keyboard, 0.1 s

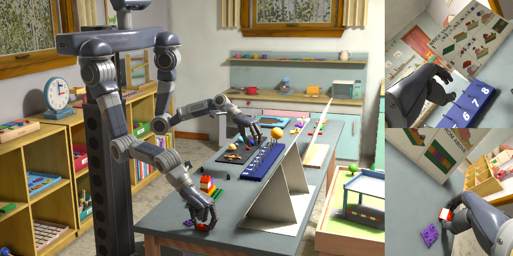R 16 688 1308, -1 100 -7, 91 -2 -40, 26, tips 15 26 124, 24 67 125, 6 68 125, -10 42 56, -22 42 51. L 239 572 1799, 29 92 -27, -61 39 68, 28, tips 15 -26 125, 23 -68 126, 6 -68 125, -10 -40 66, -22 -40 59. Base. Camera 1444, -1 27 96, 100 3 0

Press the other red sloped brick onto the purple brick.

R> r4 w1 l1 x15
